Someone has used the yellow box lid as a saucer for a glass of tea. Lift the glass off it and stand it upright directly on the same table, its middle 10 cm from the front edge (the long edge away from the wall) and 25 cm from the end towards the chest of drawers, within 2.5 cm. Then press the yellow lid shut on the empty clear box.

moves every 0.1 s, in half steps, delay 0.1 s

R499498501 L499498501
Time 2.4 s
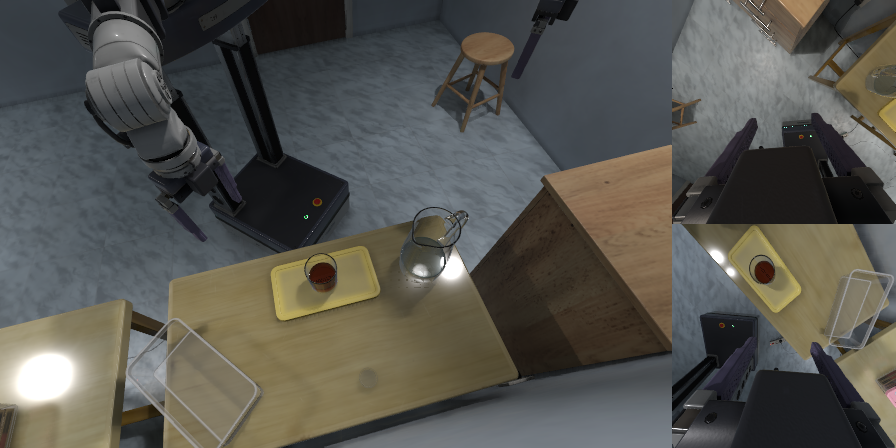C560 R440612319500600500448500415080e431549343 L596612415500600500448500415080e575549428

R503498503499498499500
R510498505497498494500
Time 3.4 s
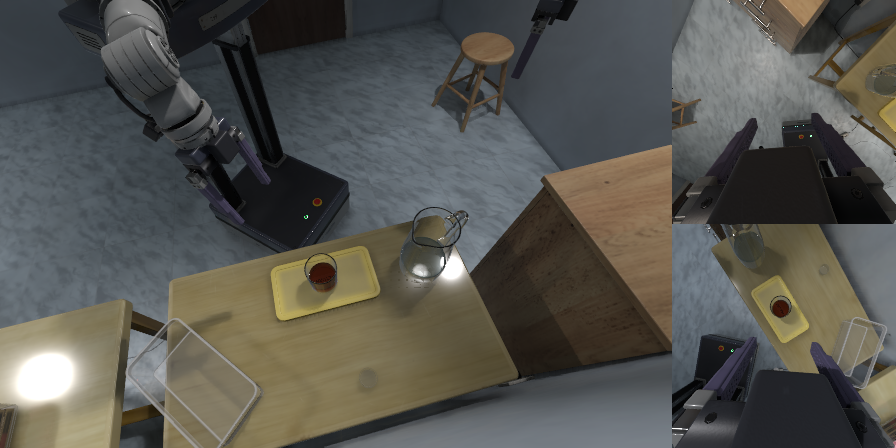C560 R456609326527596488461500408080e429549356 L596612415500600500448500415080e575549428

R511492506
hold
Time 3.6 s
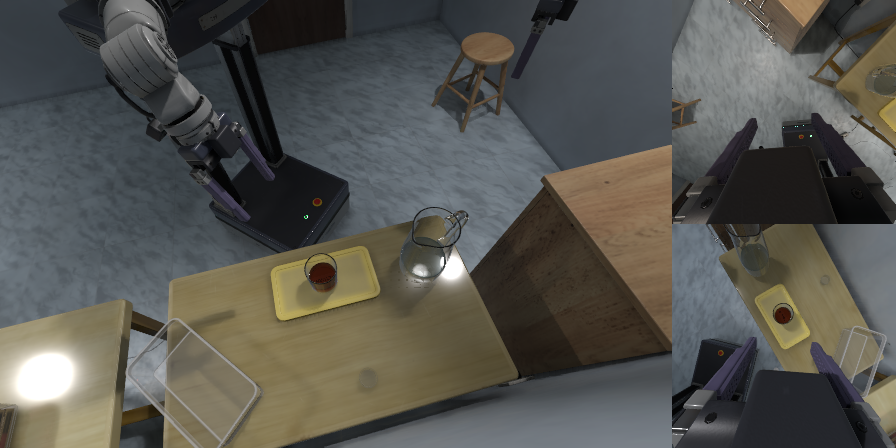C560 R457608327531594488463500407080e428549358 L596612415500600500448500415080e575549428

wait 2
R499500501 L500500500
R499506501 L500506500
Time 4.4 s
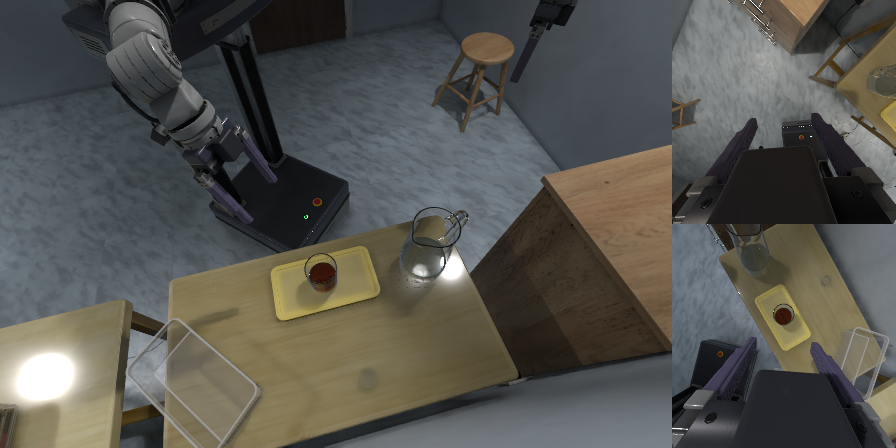C560 R458611327532594488463500407080e428552358 L596615414500600500448500415080e575552428

R500542500e500542500 L500542500e500542500
R500548500e501544499 L499548501e500544500
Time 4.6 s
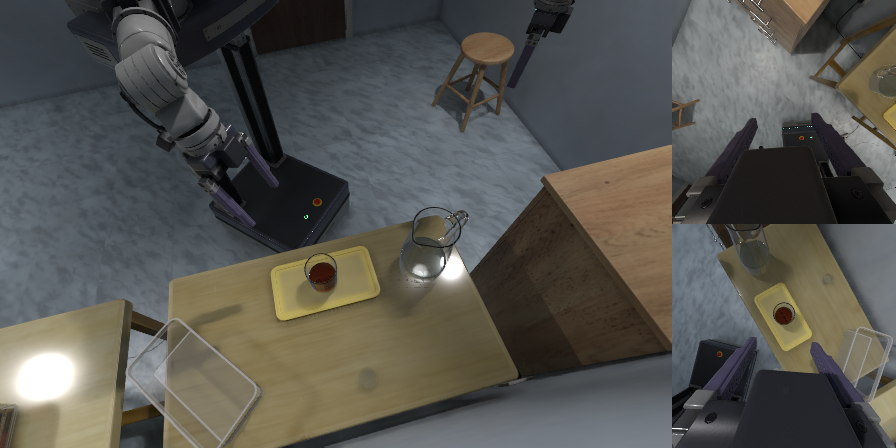C560 R458615327532594488463500407080e428556358 L597619415500600500448500415080e575556428

R499554501e506544497 L499554501e500544500
R499552501e504544499 L500554500e500544500
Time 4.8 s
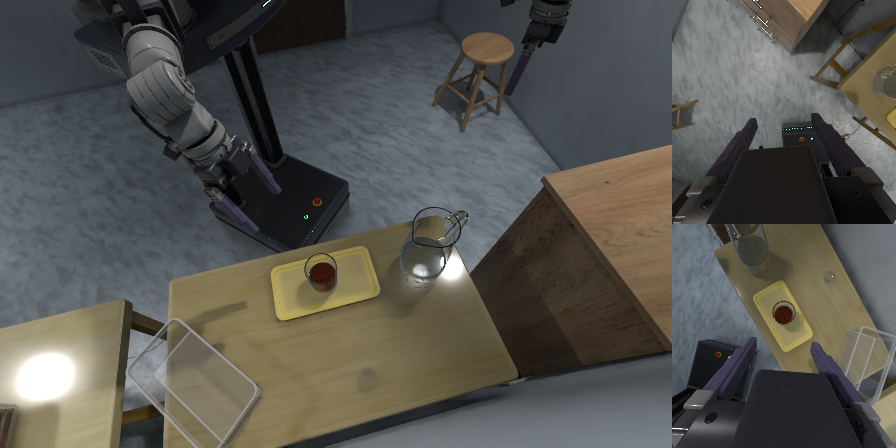C560 R458620327531594488463500407080e428561358 L596624415500600500448500415080e575561428

R501552501e501544499 L500554500e500544500
R501552501e500544500 L499556501e500544500
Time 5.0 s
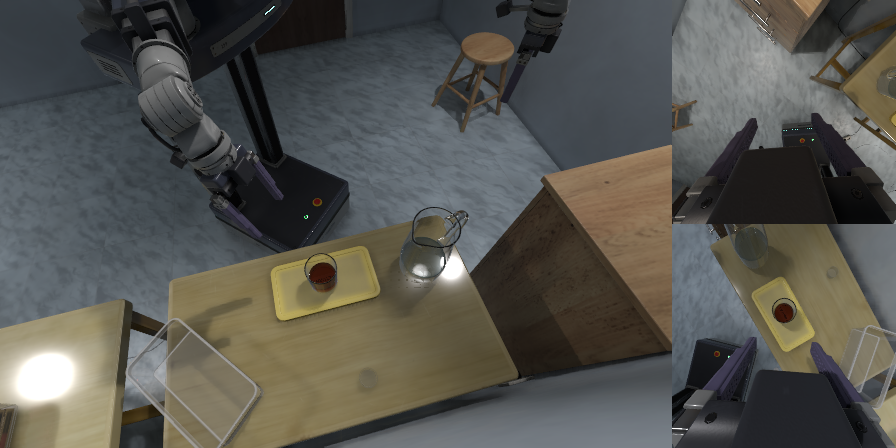C560 R458626327530595488463500407080e429566358 L596629415500600500448500415080e575566428

R499550501e500544500 L499554501e500544500
R499554501e500544500 L500556500e500544500
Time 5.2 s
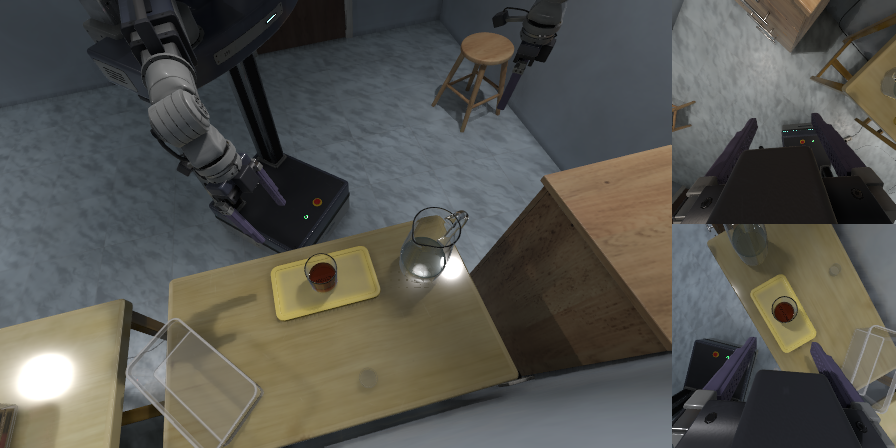C560 R458631327530595488463500407080e429571358 L596634415500600500448500415080e575571428

R499554501e500544500 L500556500e500544500
R500552500e500544500 L501556501e500544500
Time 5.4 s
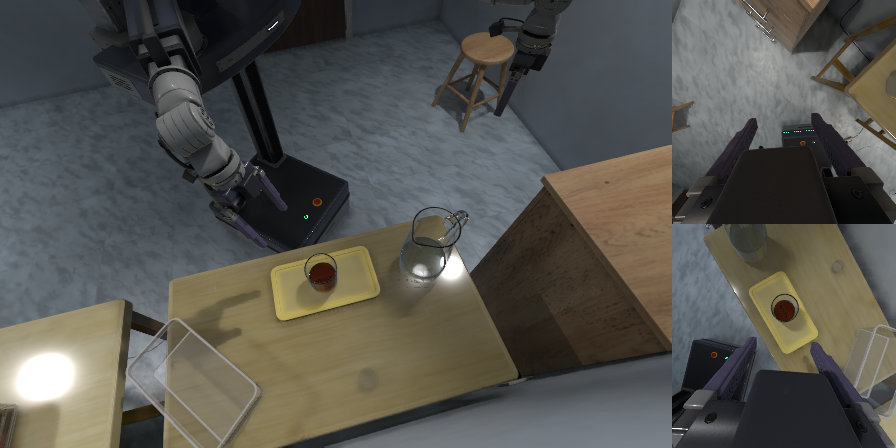C560 R458636327530595488463500407080e429576358 L596639414500600500448500415080e575576428

R499554501e500544500 L500556503e500544500
R499554501e500544500 L499556501e499544501
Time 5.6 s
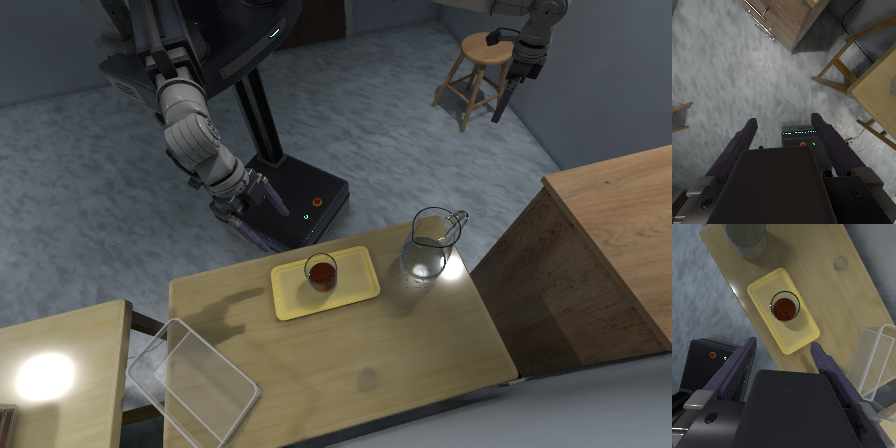C560 R458641327530595488463500407080e429581358 L597644414500600500448500415080e575581428

R499550501e499544501 L499554501e500544500
R500550500e499544501 L500554500e500544500
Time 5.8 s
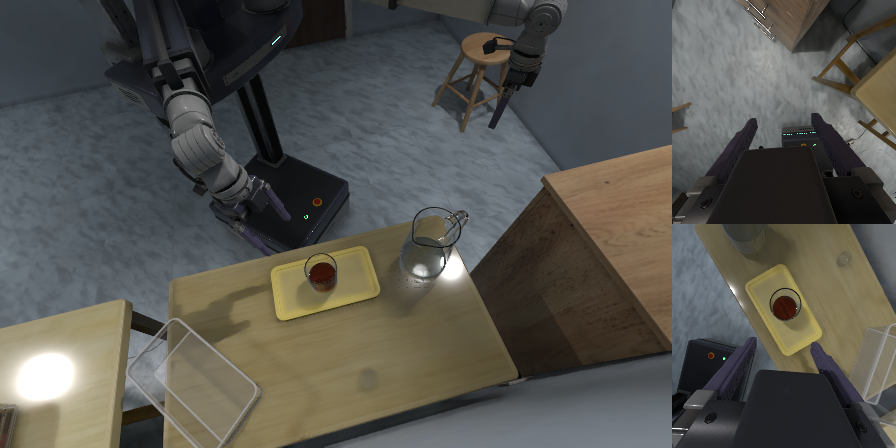C560 R458646327530595488463500407080e429586358 L596649415500600500448500415080e575586428

R500552500e500544500 L500554500e500544500
R501552501e500544500 L500556500e500544500
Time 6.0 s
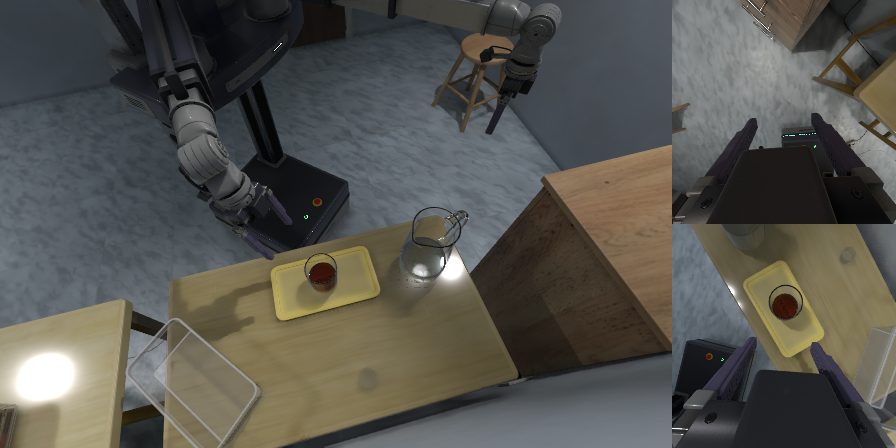C560 R458651327530595488463500407080e429591358 L596654415500600500448500415080e575591428

R500552503e500544500 L499556501e500544500
R499552501e500544500 L500554503e500544500
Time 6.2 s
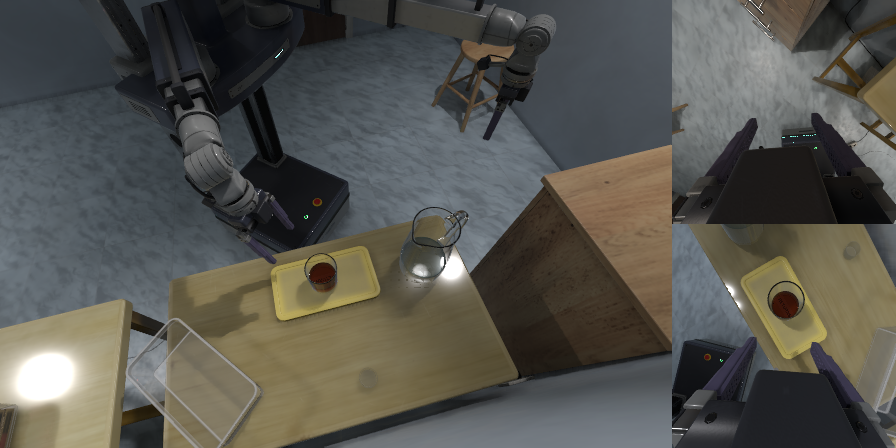C560 R458656327530595488463500407080e429596358 L596659414500600500448500415080e575596428

R500552500e500544500 L500554503e500544500
R500554500e501544499 L500556500e500544500
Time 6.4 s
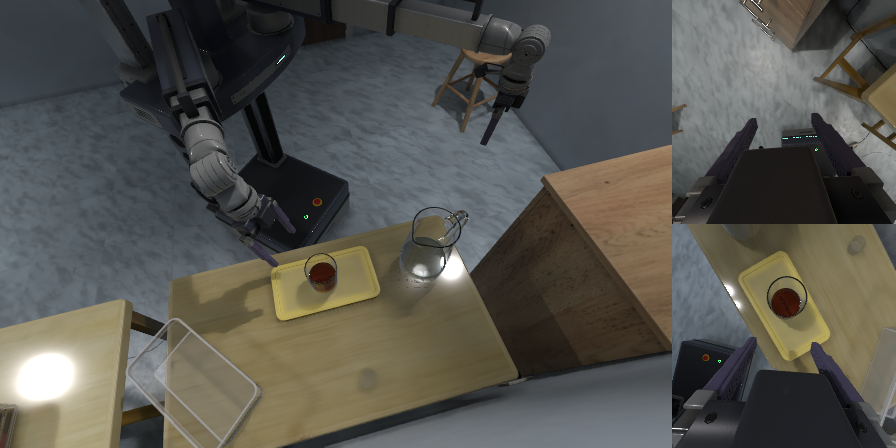C560 R458661327530595488463500407080e429601358 L596664415500600500448500415080e575601428

R500552500e500544500 L500554500e500544500
R499552501e500544500 L500556500e500544500
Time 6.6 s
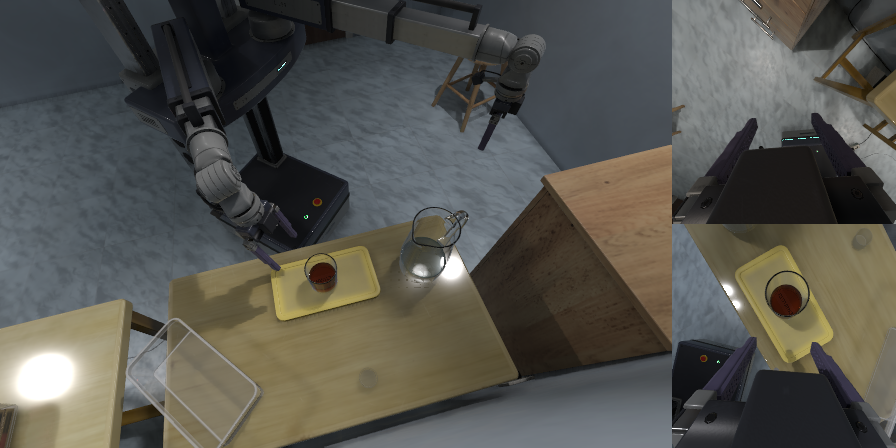C560 R458666327530595488463500407080e429606358 L596669415500600500448500415080e575606428

R499552501e500544500 L500556500e500544500
R499552501e500544500 L499554501e500544500
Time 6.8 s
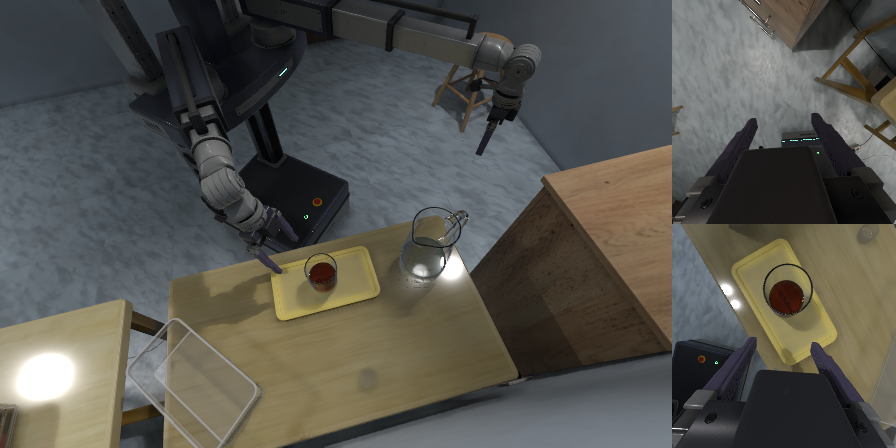C560 R458671327530595488463500407080e429611358 L596674415500600500448500415080e575611428

R500552500e500544500 L499554501e500544500
R501550501e500544500 L500554500e500544500
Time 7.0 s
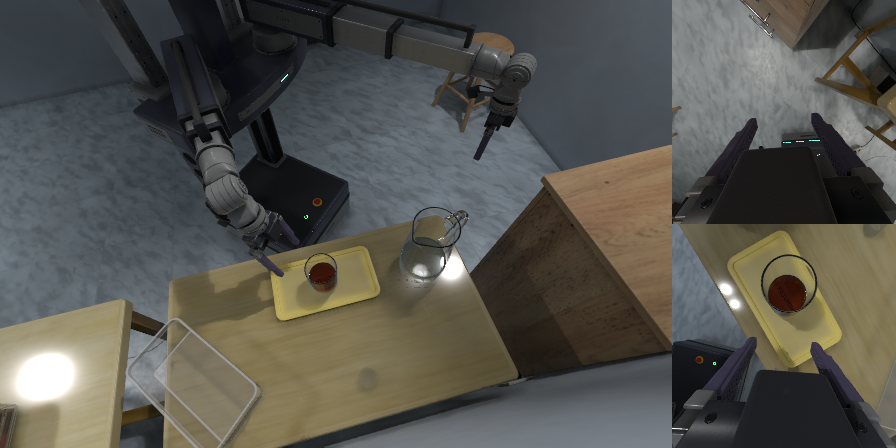C560 R458676327530595488463500407080e429616358 L596679415500600500448500415080e575616428

R501552501e500544500 L501556501e500544500
R499552501e500544500 L501554501e500544500
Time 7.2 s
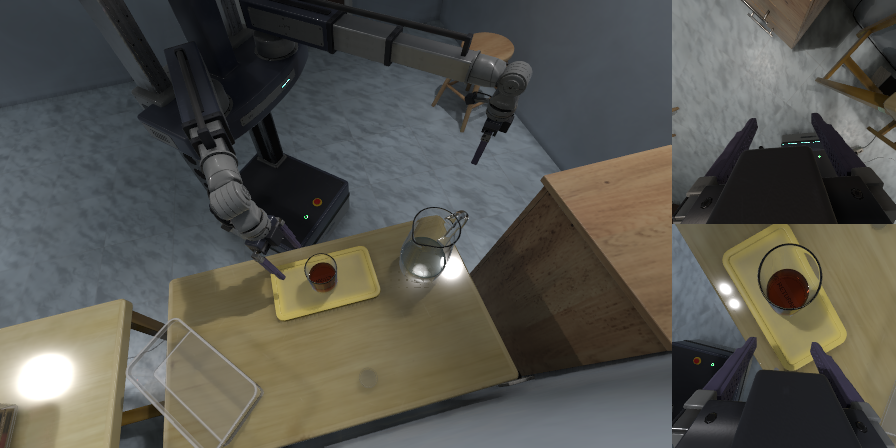C560 R458681327530595488463500407080e429621358 L596684414500600500448500415080e575621428

R499546501e496544501 L499550501e500544500
R500538500e493544504 L499542501e500544500
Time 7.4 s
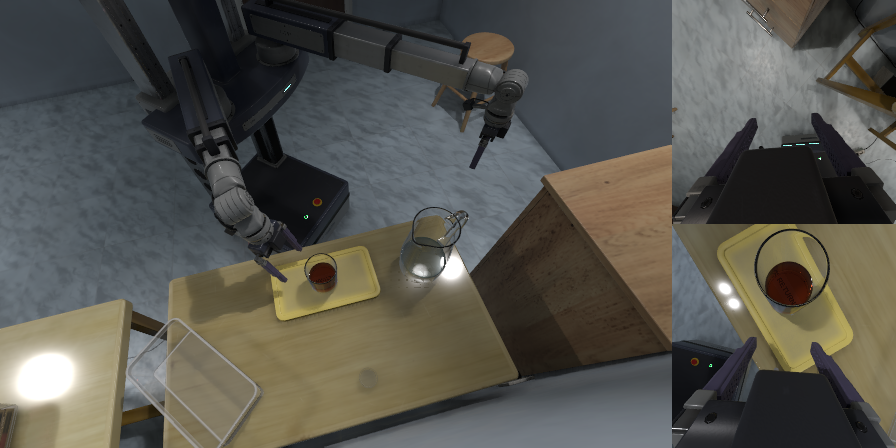C560 R458686327530595488463500407080e429626358 L597689415500600500448500415080e575626428

R500530500e496534501 L500532500e500534500
R500518500e499520501 L500518500e500520500
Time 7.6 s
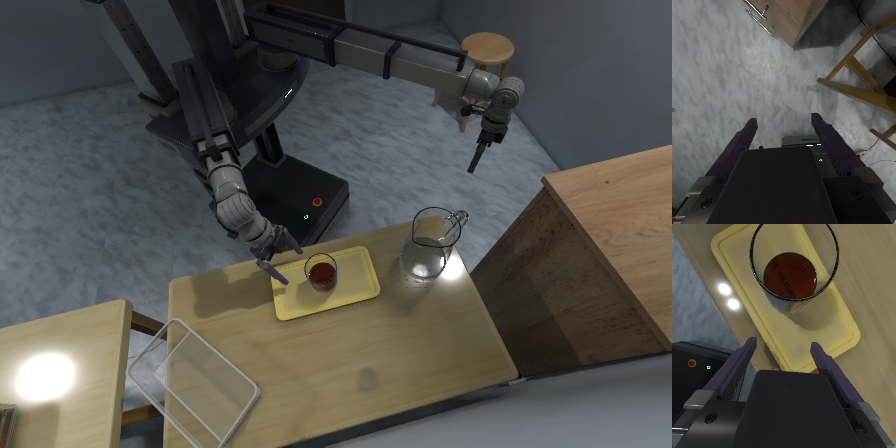C560 R458690327531594488463500407080e428631358 L596694415500600500448500415080e575631428

Re499508501 L499506501e500508500
R499500501 L499500501e500502500
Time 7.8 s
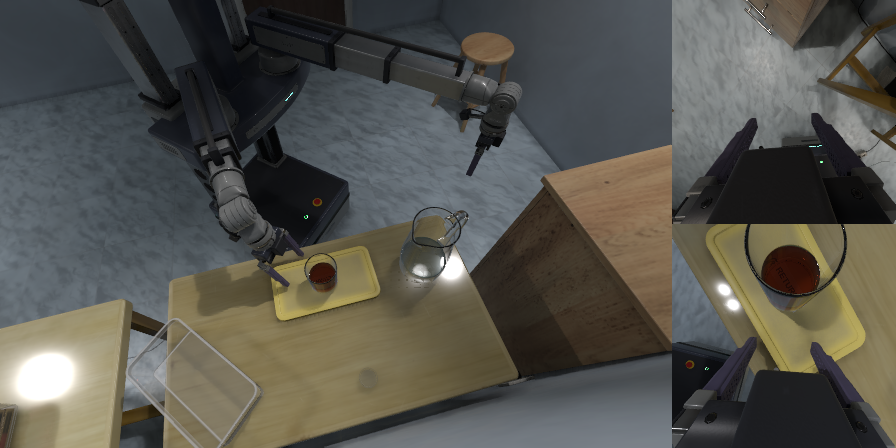C560 R458693327532594488463500407080e428634358 L597696415500600500448500415080e575634428

hold
hold
hold
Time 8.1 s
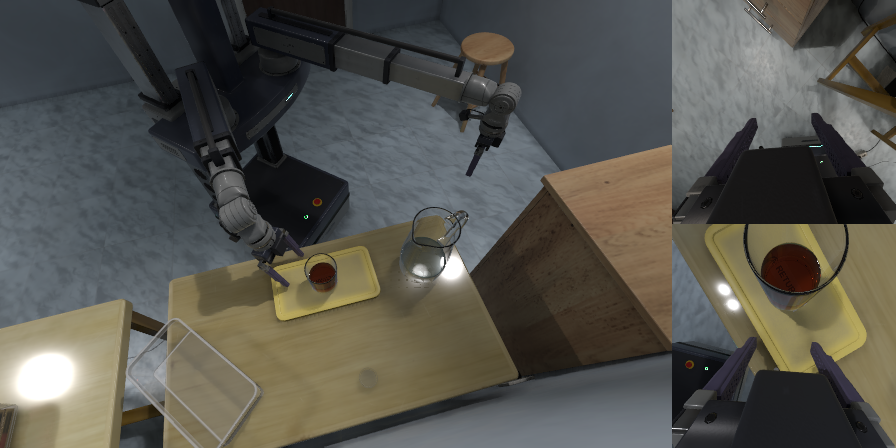C560 R458693327532594488463500407080e428634358 L596697415500600500448500415080e575634428

R507498499
R516498496
R529498490
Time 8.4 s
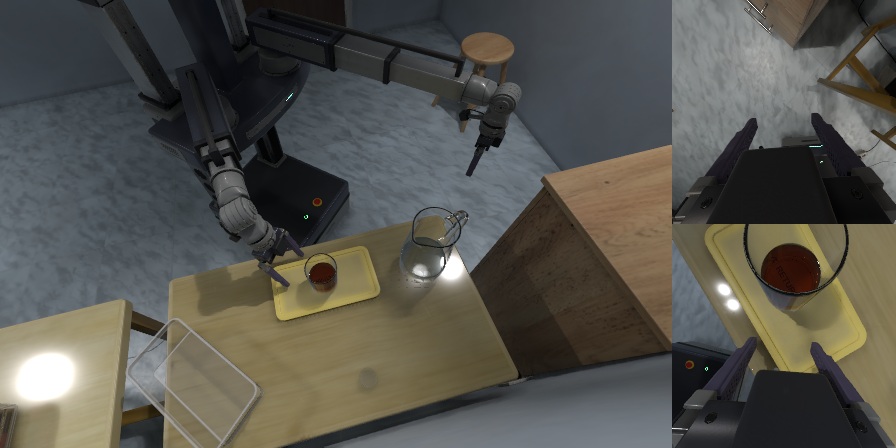C560 R458693327532594488463500407080e429634358 L596697415500600500448500415080e575634428

R540498484
R552498479
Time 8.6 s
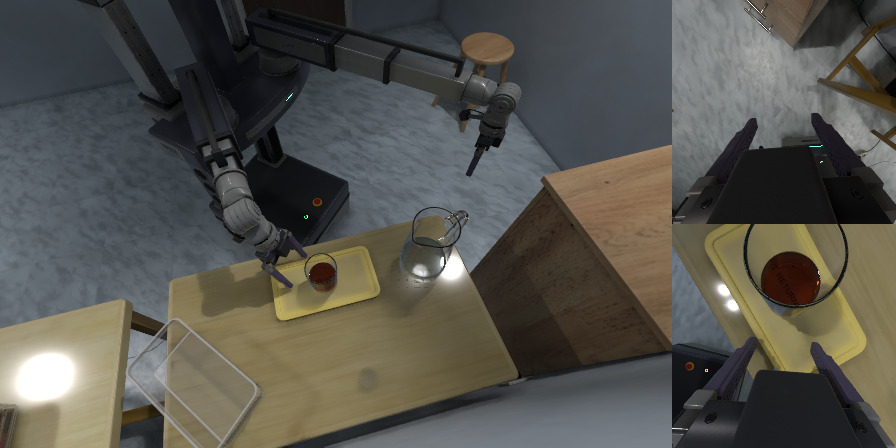C560 R461693326531594488463500407080e431634357 L596697415500600500448500415080e575634428

R559498478
R554498479
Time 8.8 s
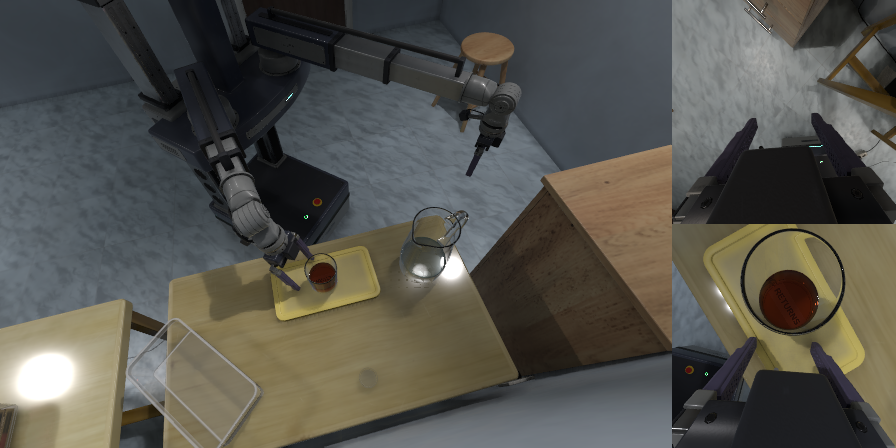C560 R467693324531594488463500407080e436634354 L596697415500600500448500415080e575634428

R544498483
R531496490
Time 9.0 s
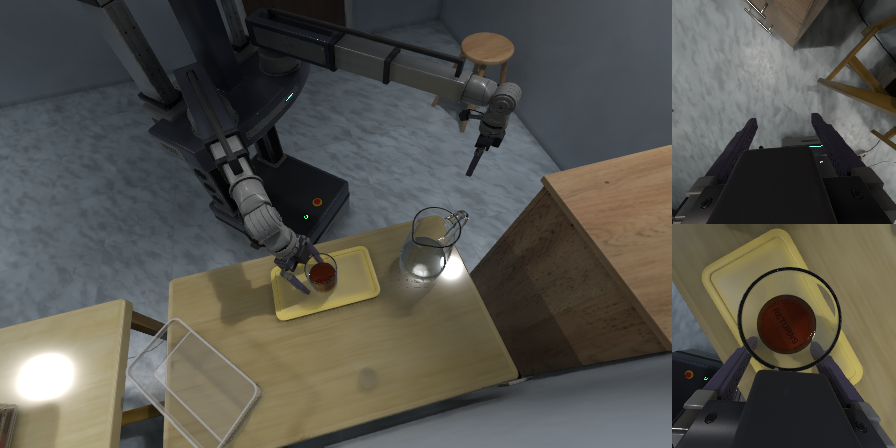C560 R473693321531594488463500407080e441634351 L596697415500600500448500415080e575634428

R520496495
hold
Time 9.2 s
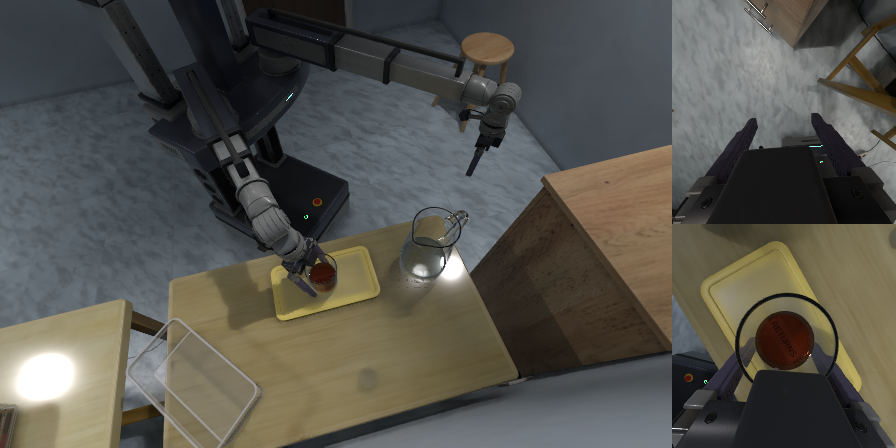C560 R477693320531594488463500407080e444634350 L596697415500600500448500415080e575634428

hold
R500498500
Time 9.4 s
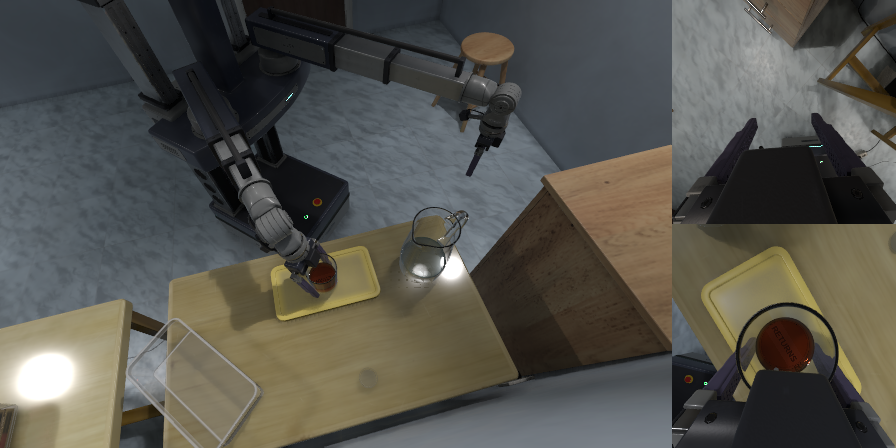C560 R478693320531594488463500407080e445634349 L596697415500600500448500415080e575634428

hold
hold
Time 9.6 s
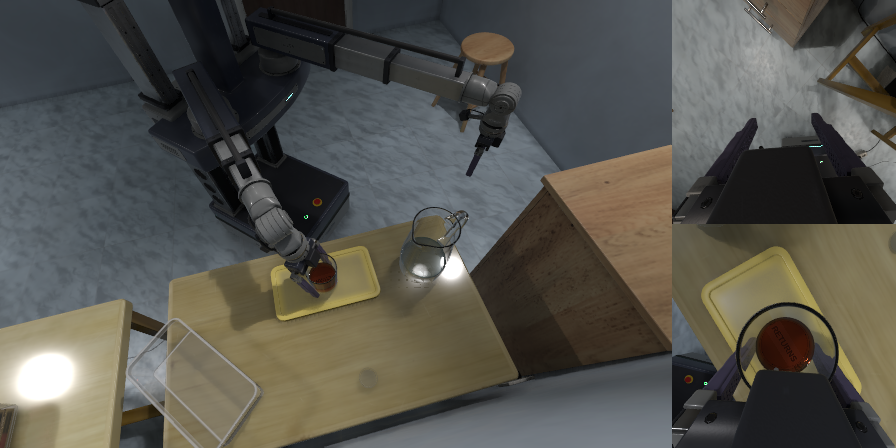C560 R478693320532594488463500407080e445634349 L596697415500600500448500415080e575634428

hold
R499498501
hold
R499498501
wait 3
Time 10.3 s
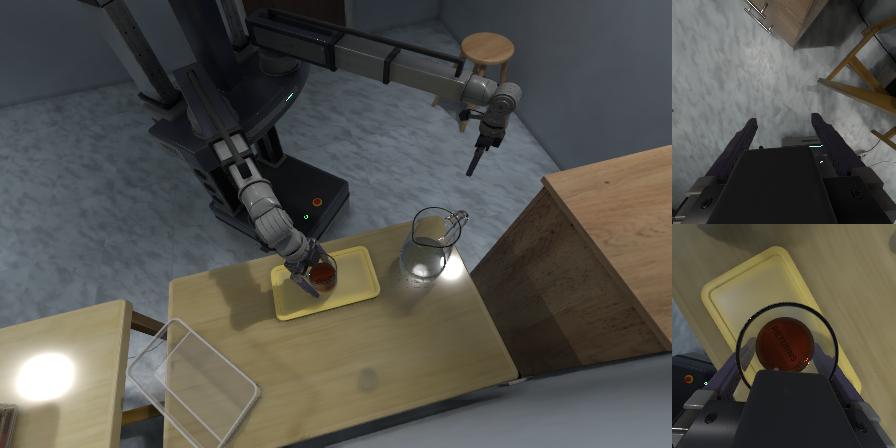C560 R478693320531594488463500407080e445634349 L596697415500600500448500415080e575634428

R499500501 L500500500
R499502501 L500502500
R500504500 L500504500
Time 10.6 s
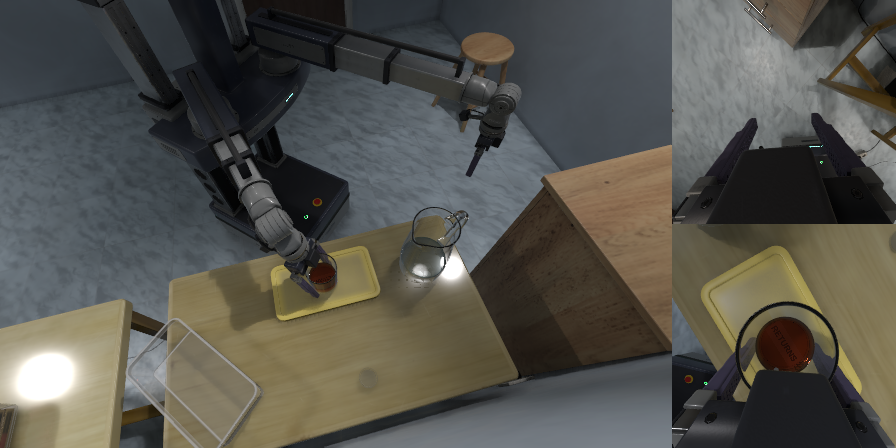C560 R477693320531594488463500407080e445634349 L596697414500600500448500415080e575634428

R500504500 L499506501
R499506501 L499506501
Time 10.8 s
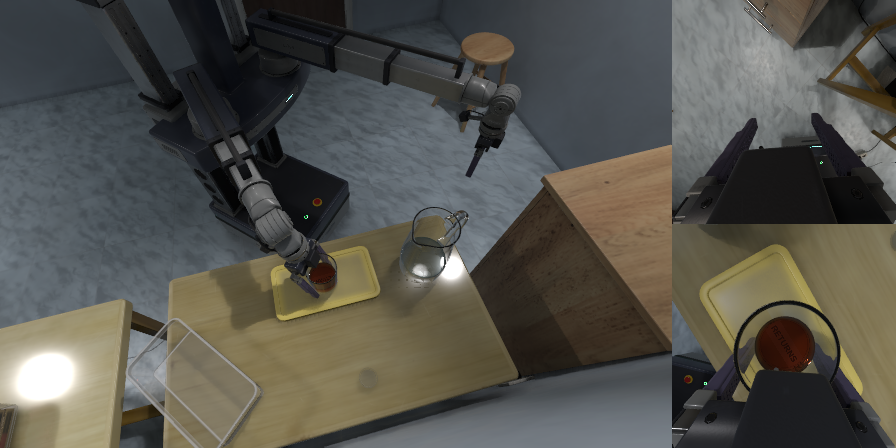C560 R477694320532594488463500407080e445635349 L596698414500600500448500415080e575635428

R500506503 L501506501
R500498500 L500498500
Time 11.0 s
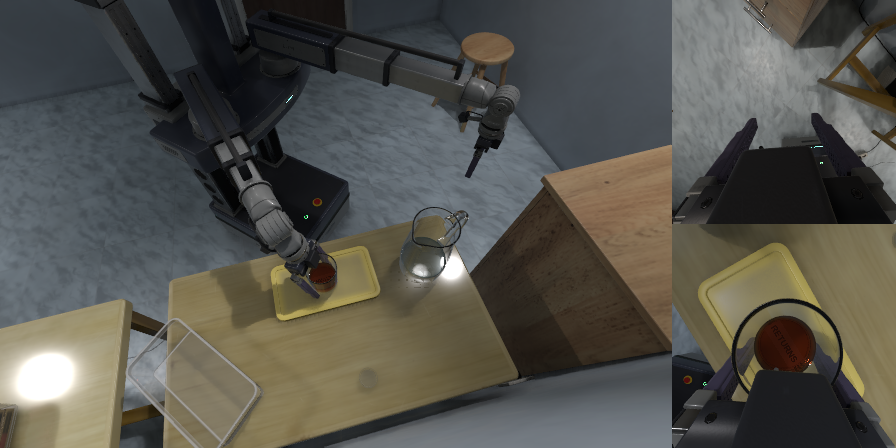C560 R477695320532594487463500407080e445636349 L596698415500600500448500415080e575636428

hold
hold
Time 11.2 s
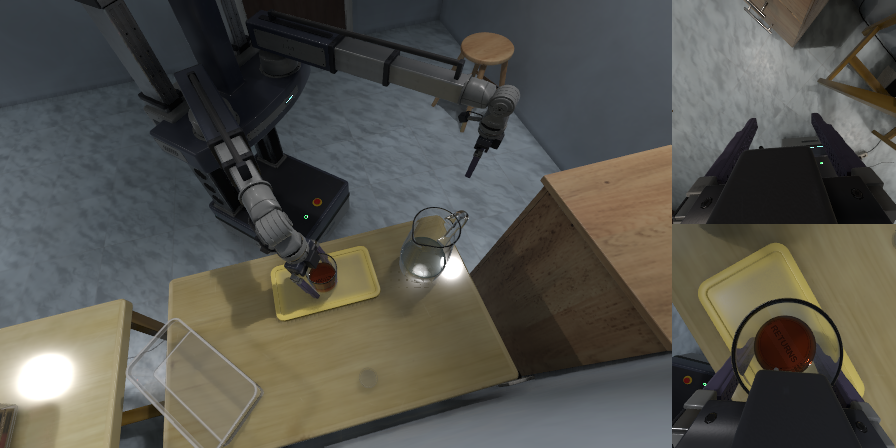C560 R477695320532594488463500407080e445636349 L596698415500600500448500415080e575636428

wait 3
R499498501
R496498501
R486500502
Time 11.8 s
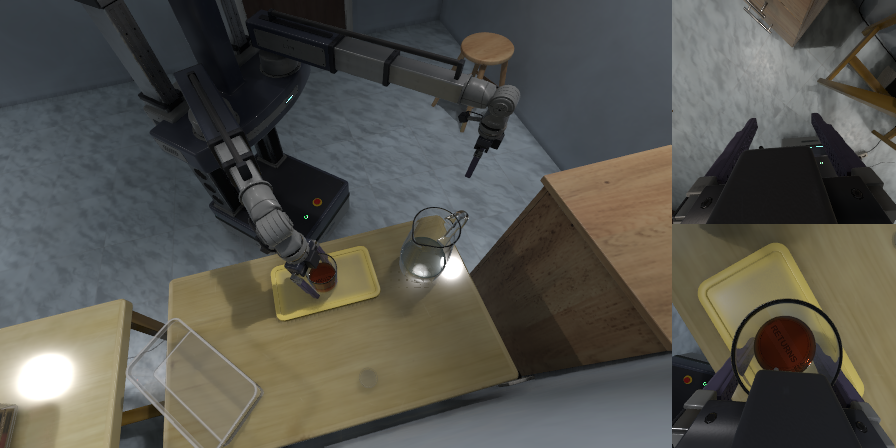C560 R477695320532594488463500407080e445636349 L596698414500600500448500415080e575636428

R474500502501500501500
R463500502
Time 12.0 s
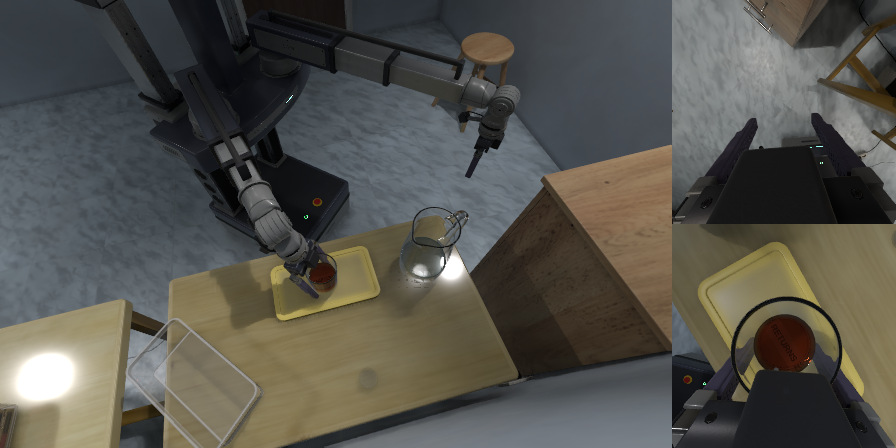C560 R476695320532594488463500407080e444636349 L596698414500600500448500415080e575636428

R458500502
R452500501
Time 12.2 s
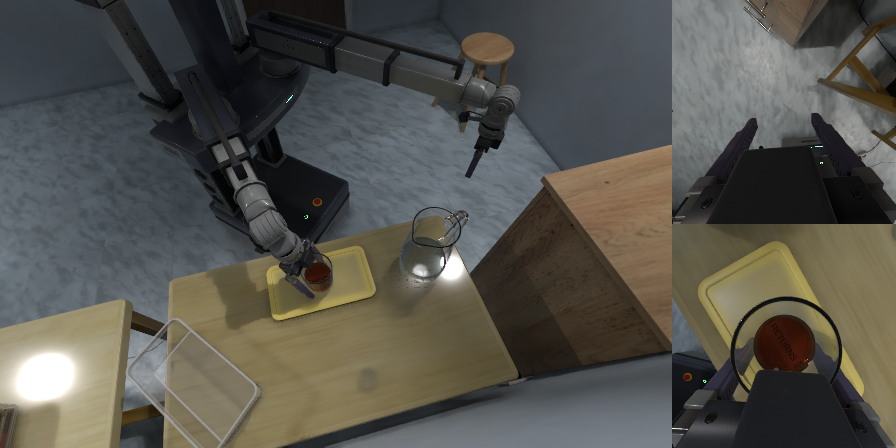C560 R473695320532594488464500407080e441636349 L596698414500600500448500415080e575636428

R452500501
R455500501
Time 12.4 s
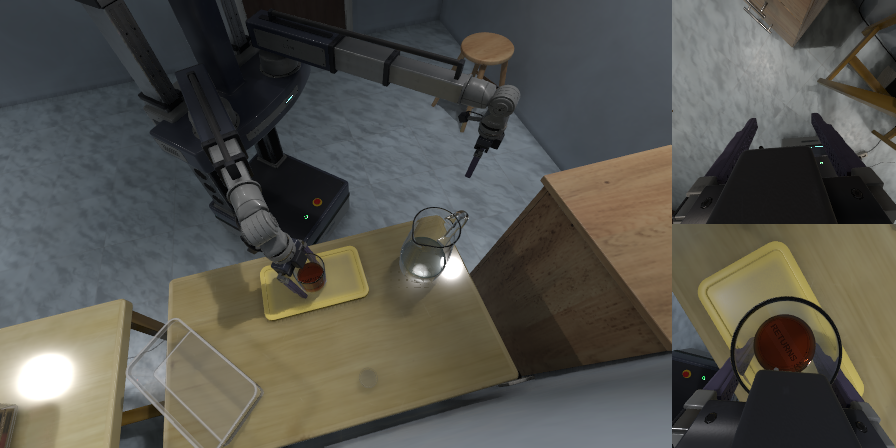C560 R468695320532594488464500407080e437636350 L596698414500600500448500415080e575636428

R460498502
R470498501500500500500
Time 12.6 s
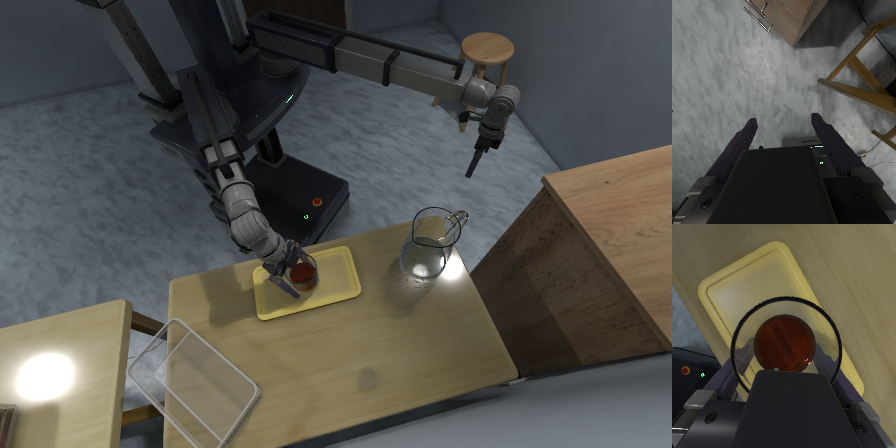C560 R463695320532594488464500407080e433636350 L596698414500600500448500415080e575636428

R482498501499500499500
R492496500
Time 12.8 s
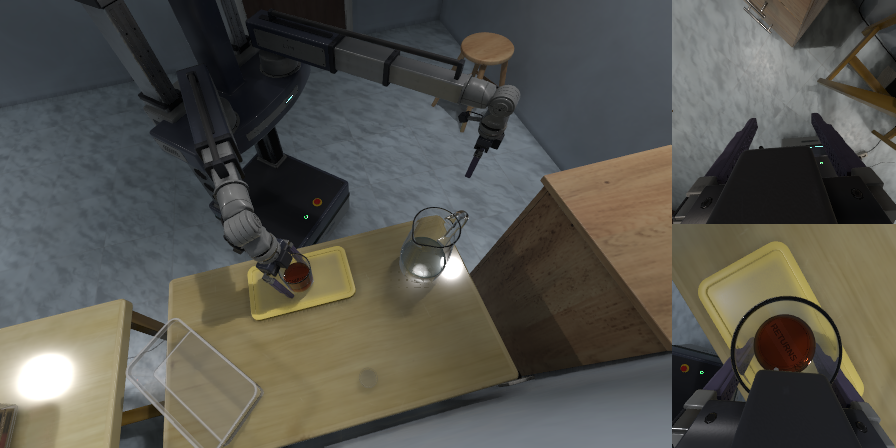C560 R460695320532594488464500407080e431636351 L596698414500600500448500415080e575636428

hold
hold
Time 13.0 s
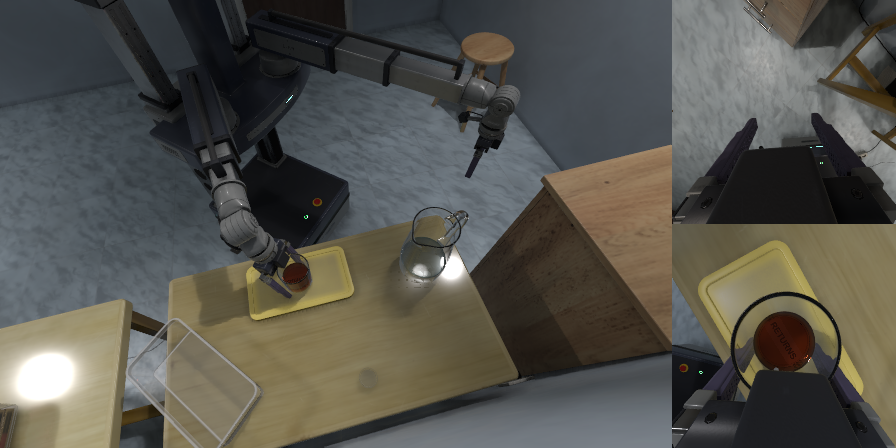C560 R459695320532594487464500407080e429636351 L596698414500600500448500415080e575636428

R499498501500500500500
hold
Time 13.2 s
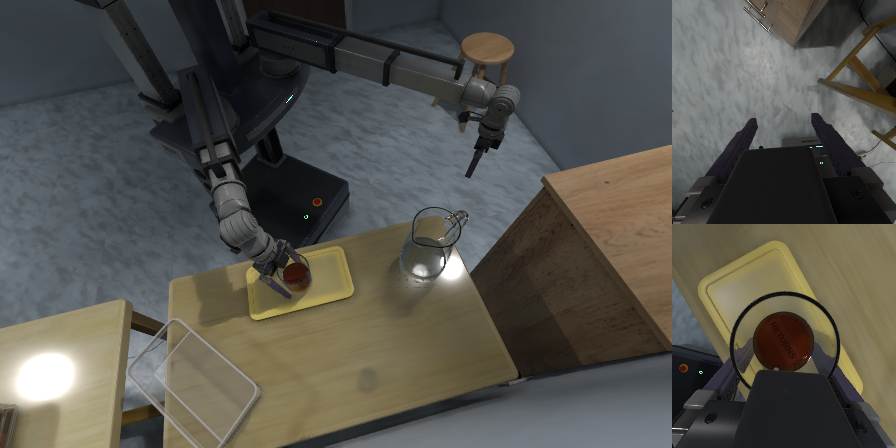C560 R459694320532594487464500407080e429636351 L596698414500600500448500415080e575636428

hold
R500496500
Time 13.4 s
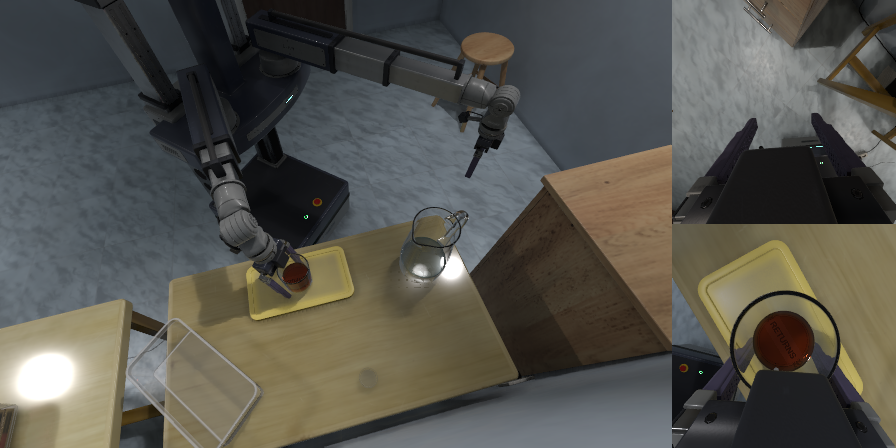C560 R459694320532594487464500407080e429636351 L596698414500600500448500415080e575636428

R500488500e499490501 L499488501e500490500
R500472500e499474501 L499472501e500474500
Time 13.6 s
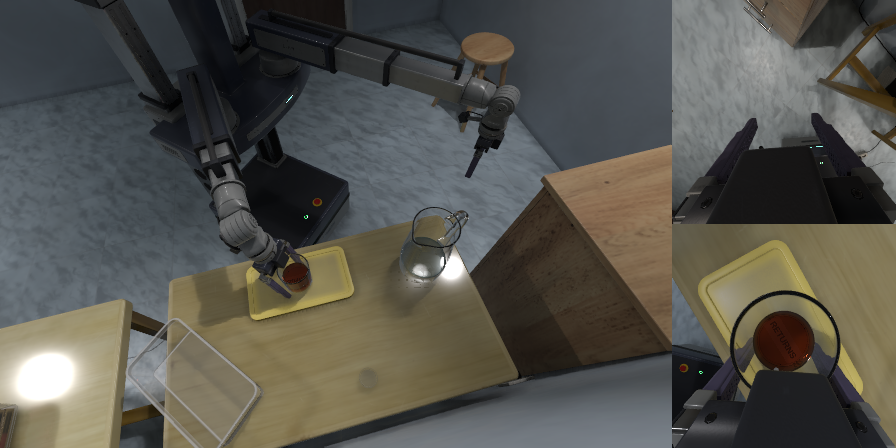C560 R459694320532594487464500407080e429636351 L596698414500600500448500415080e575636428

R501460501e499464501 L499462501e500464500
R500462503e499466501 L500464500e500466500
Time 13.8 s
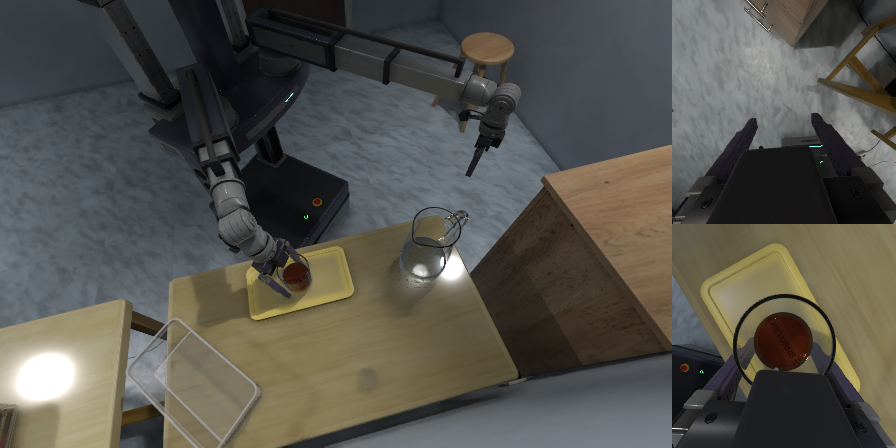C560 R459692320532594487464500407080e429633351 L596696415500600500448500415080e575633428

R499476501e499478501 L501476501e500478500
hold
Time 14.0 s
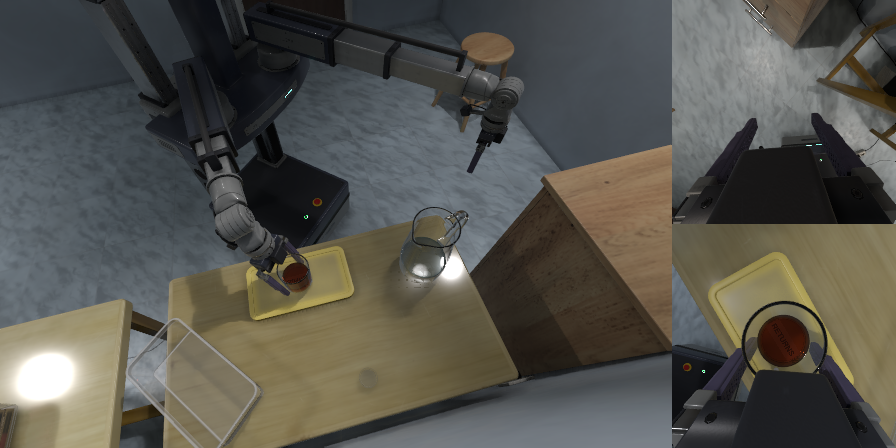C560 R459688320533594487464500407080e429629351 L596692415500600500448500415080e575629428

R500498500
hold
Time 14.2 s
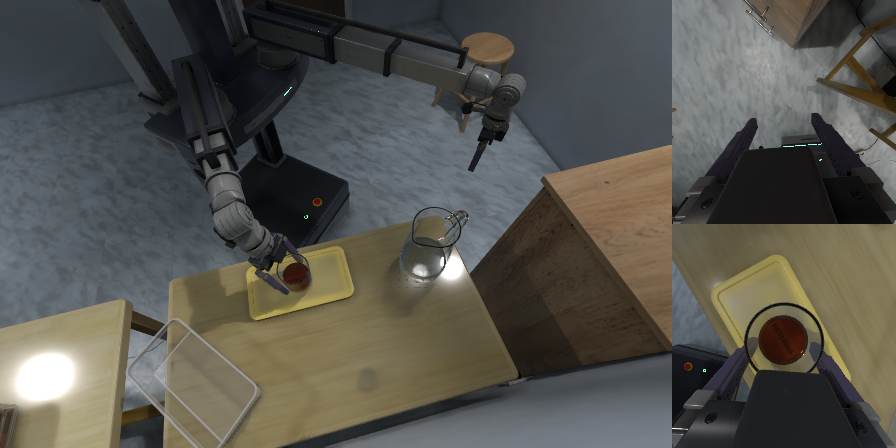C560 R459687320532594487464500407080e429628351 L596691415500600500448500415080e575628428

hold
R500498500500500500460
R500498500500500500460
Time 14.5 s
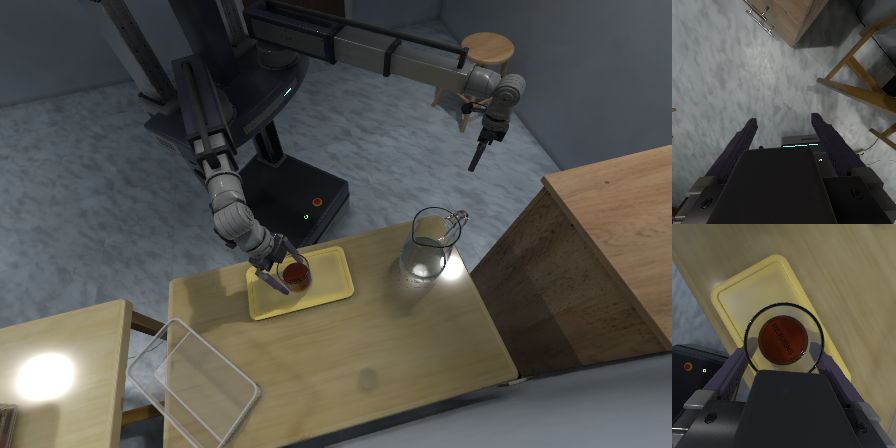C560 R459687320533594487464500407080e429628351 L596691415500600500448500415080e575628428

R500498503500500500460
hold
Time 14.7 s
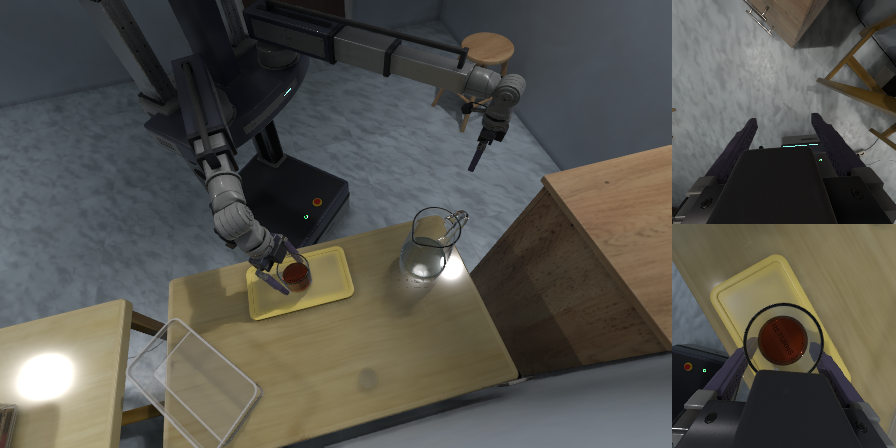C560 R459687320532594487464500407075e429628351 L596691415500600500448500415080e575628428

R500498500500500500490
R500498500500500500490
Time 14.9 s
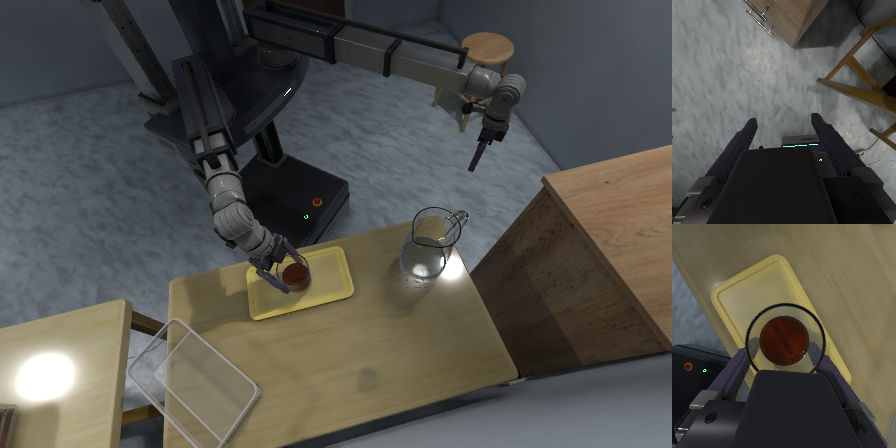C560 R459687320532594487463500407074e429628351 L596691415500600500448500415080e575628428

R500498500499500499490
hold
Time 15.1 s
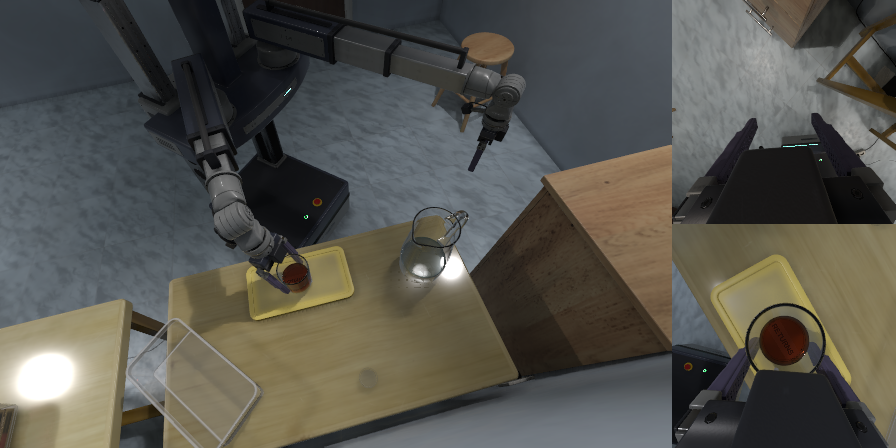C560 R459687320532594487464500407074e429628351 L596691415500600500448500415080e575628428

hold
hold
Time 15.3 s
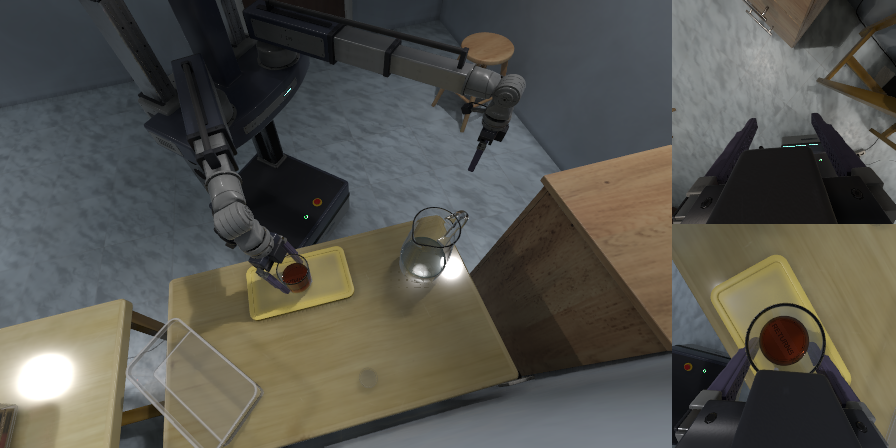C560 R459687320533594487464500407074e429628351 L596691415500600500448500415080e575628428

hold
R499494501 L500494500
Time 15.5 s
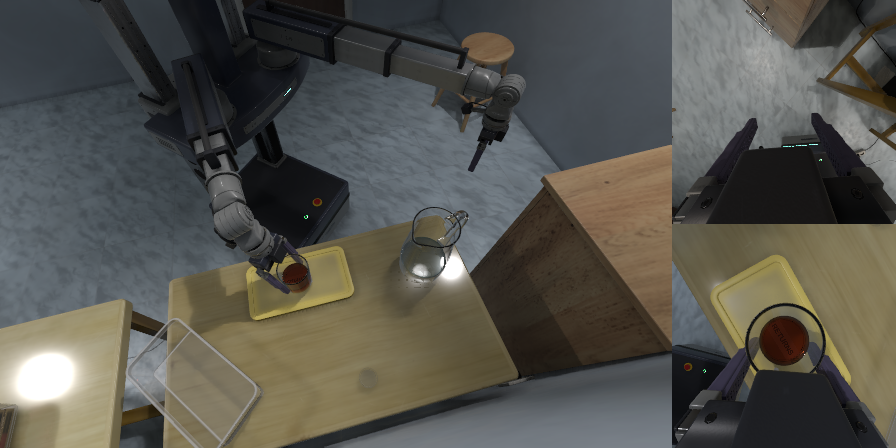C560 R459687320533594487464500407074e429628351 L596691415500600500448500415080e575628428

R499484501e499486501 L499484501e500486500
R500476503500500500500e500478500 L499476501e500478500
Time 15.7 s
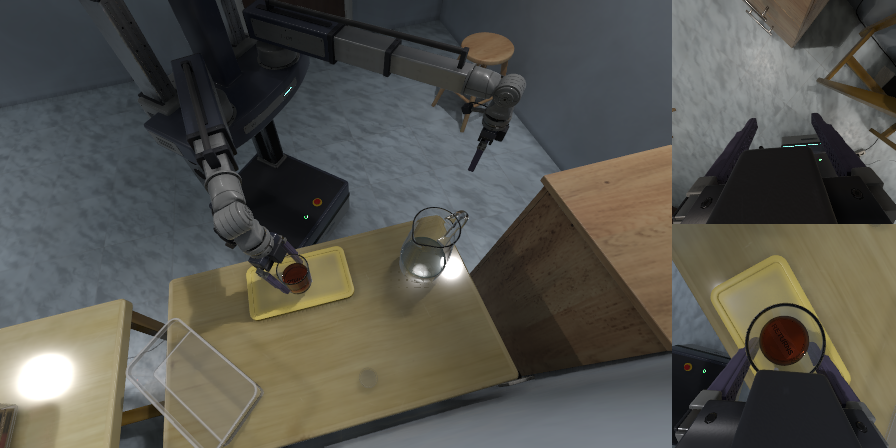C560 R459687320533594487464500407074e429628351 L596691414500600500448500415080e575628428

R500476503e500480500 L499476501e500480500
R499486501
